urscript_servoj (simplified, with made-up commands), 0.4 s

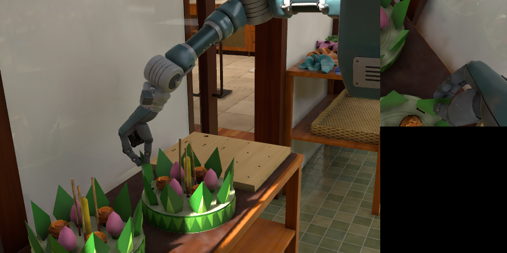R joints 90 12 -117 82 -111 49 -114, 576 78 139, -20 -5 -98, 93 30 -20, 3, tips 16 37 124, 24 54 126, 7 55 125, -10 41 61, -21 40 55. Torso joints 822. Base. Camera -67 937 601, 47 -81 -34, -87 -49 -4
servoj([1.5781, 0.2079, -2.0452, 1.4330, -1.9432, 0.8562, -1.9909])
rq_move(247)
set_thumb([0.016, 0.037, 0.124])
set_index([0.024, 0.054, 0.126])
set_middle([0.007, 0.055, 0.125])
set_ring([-0.010, 0.041, 0.061])
set_little([-0.021, 0.040, 0.055])
set_torso([0.822])
set_base([0.000, 0.000, 0.0000])

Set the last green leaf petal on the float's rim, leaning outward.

servoj([1.5264, 0.1909, -2.0617, 1.3866, -1.9734, 0.8254, -1.9834])
rq_move(255)
set_thumb([0.017, 0.041, 0.123])
set_index([0.024, 0.052, 0.125])
set_middle([0.007, 0.053, 0.124])
set_base([0.000, 0.000, -0.0002])
